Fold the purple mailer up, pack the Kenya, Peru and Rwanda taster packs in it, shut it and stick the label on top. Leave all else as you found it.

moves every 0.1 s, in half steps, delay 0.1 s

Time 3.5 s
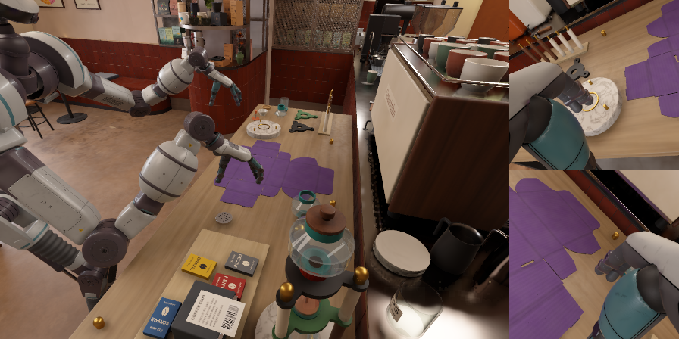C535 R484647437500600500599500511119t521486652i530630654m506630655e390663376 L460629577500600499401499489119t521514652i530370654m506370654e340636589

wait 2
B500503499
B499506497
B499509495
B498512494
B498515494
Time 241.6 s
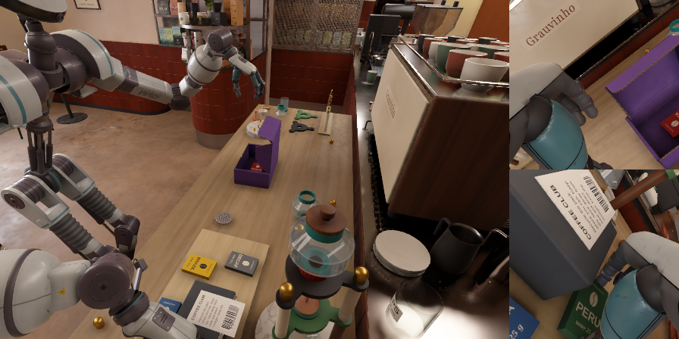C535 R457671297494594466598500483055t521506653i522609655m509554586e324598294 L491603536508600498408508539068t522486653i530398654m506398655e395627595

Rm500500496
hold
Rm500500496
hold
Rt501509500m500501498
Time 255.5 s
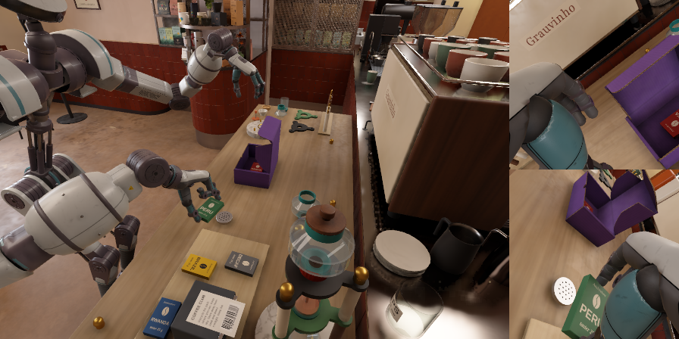C535 R461647400533594489550492586054t521508653i521610655m509555579e351618307 L491603536508600498408508539068t522486653i530398654m506398655e395627595

hold
hold
hold
R507496523498496500500
R514490550498492500500
R522486581498488502500
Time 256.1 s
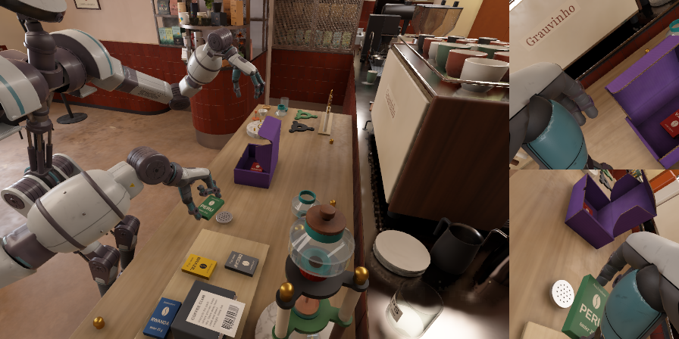C535 R463646405533594490548493588054t521508653i521610655m509555579e356620309 L491603536508600498408508539068t522486653i530398654m506398655e395627595

R528482600496486501500e594526556
R532480615496484501500
R534478619496482501500
R531480621496482501500
R532478619496484501500
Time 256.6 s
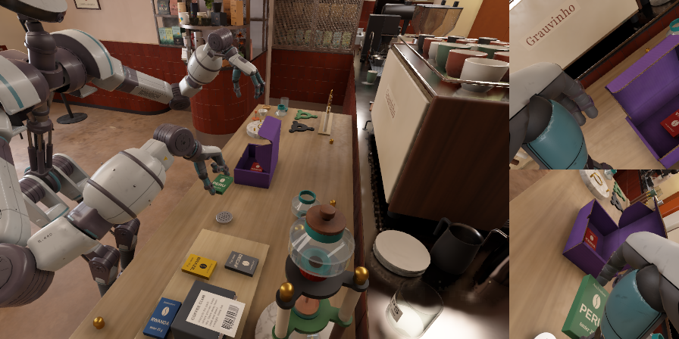C535 R470642433533594491535497594054t521508653i521610655m509555579e381626327 L491603536508600498408508539068t522486653i530398654m506398655e395627595

R534482617496486501500
R538486616496486501500
R540494614498490500500
R543500610500494500500
R545508608
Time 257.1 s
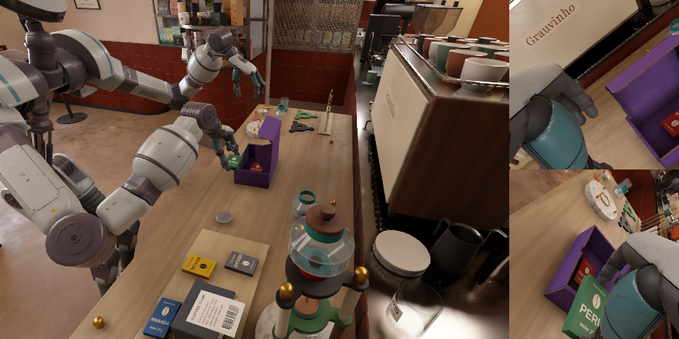C535 R480639462533594491526500597054t521508653i521610655m509555579e403627351 L491603536508600498408508539068t522486653i530398654m506398655e395627595

R548510605
R548514605
R548516601
R550528589
R550544569
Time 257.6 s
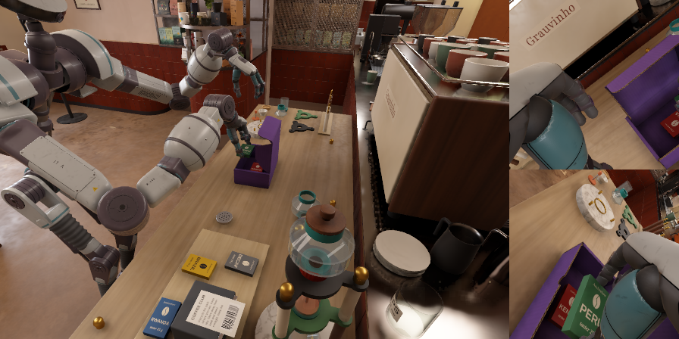C535 R492643488532594491525501597054t521508653i521610655m509555579e415627375 L491603536508600498408508539068t522486653i530398654m506398655e395627595

R545564540
R540574515
R532572500
R525566497e490516503
R514556498e490514499
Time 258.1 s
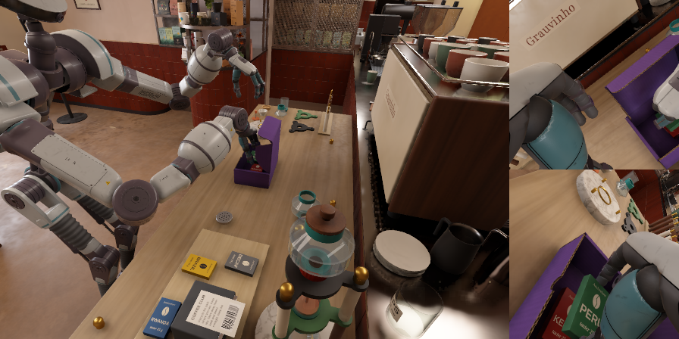C535 R501659494533594491525500597054t521508653i521610655m509555579e415631383 L491603536508600498408508539068t522486653i530398654m506398655e395627595

R506548497e488516499
R502540498
R502536498
R502522498
R500510498
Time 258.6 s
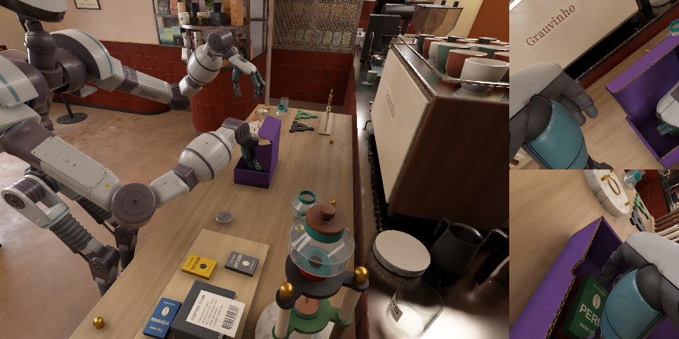C535 R502669494533594492525500597054t521508653i521610655m509555579e413634384 L491603536508600498408508539068t522486653i530398654m506398655e395627595

hold
hold
R500500500
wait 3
R500500500
hold
hold
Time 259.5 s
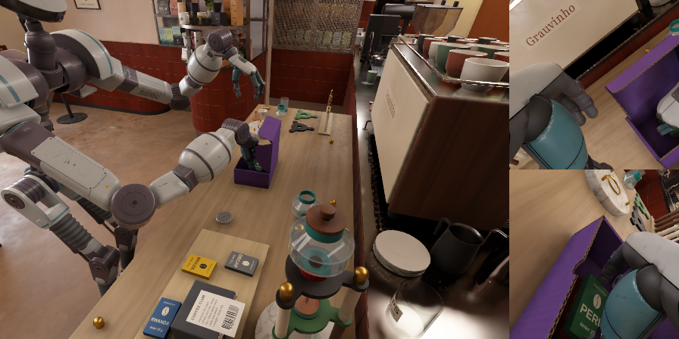C535 R502669494533594491525500597056t521507653i521612654m509555579e413634383 L491603536508600498408508539068t522486653i530398654m506398655e395627595

hold
Rt501511500m500501500
Rt501505500i501495500
Rt499500500i500501500m500499500
Rt500499500m500499500
hold
Rt500499500i500501500
Rt500498500
Rt500494500i500505500m500500501
Rt500490500i500508500m500499507
Rt500490500i500509500m500499510
Ri500504500m500500510
Rm500501507
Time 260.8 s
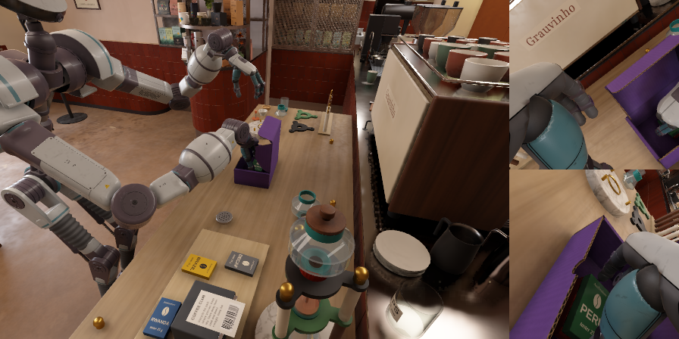C535 R502669494533594491525500597073t521495653i521623654m509554588e413634384 L491603536508600498408508539068t522486653i530398654m506398655e395627595

Ri501499500m500501504
Rm500500503
hold
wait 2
R498488500
R496470500
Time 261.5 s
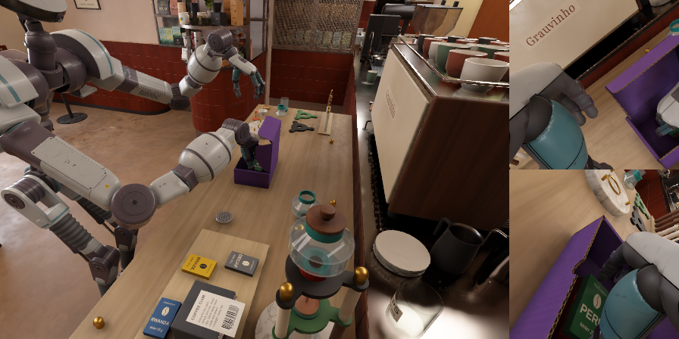C535 R502668494533594491525500597073t521494653i522622654m509554593e413634383 L491603536508600498408508539068t522486653i530398654m506398655e395627595

R490444501
R480424502
R466408498
R451402490
R440416464
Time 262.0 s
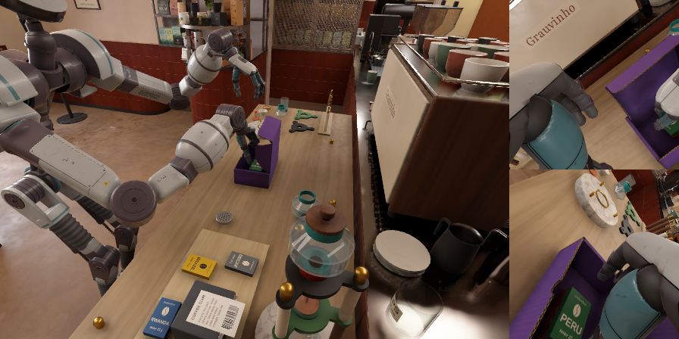C535 R495649493534594492525500597073t521494653i522622654m509554593e416629380 L491603536508600498408508539068t522486653i530398654m506398655e395627595

R436434428
R434456397
R434468383
R439476378e445490388
R445482376e439486388
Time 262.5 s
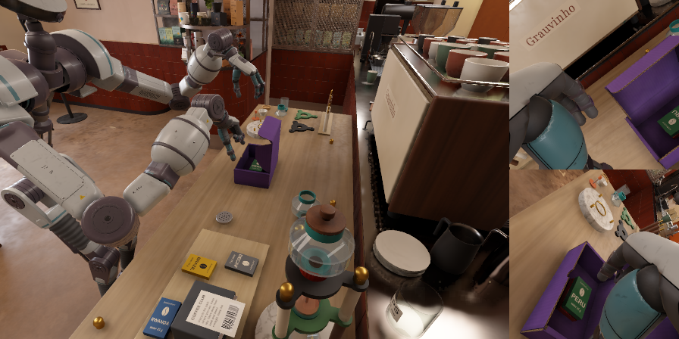C535 R479637469534594492525499597073t521494653i522622654m509554593e406627356 L491603536508600498408509539068t522486653i530398654m506398655e395628595

R453490373
R460496370
R464498367
R466500365
R467502363
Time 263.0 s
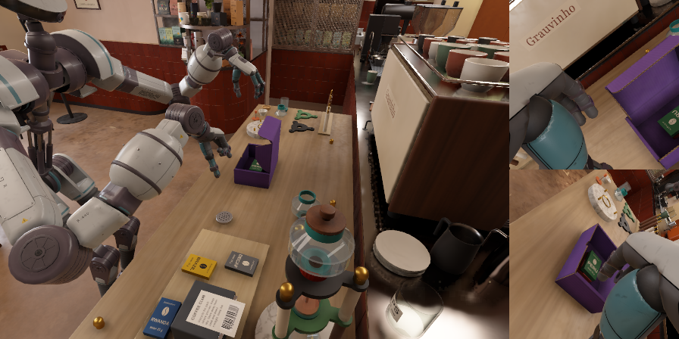C535 R469635437534594492525499597073t521494653i522622654m509554593e386623329 L491603536508600498408509539068t522486653i530398654m506398655e395628595

R466502365498500502500
R466502365
R468500365
R468502365
R468500367
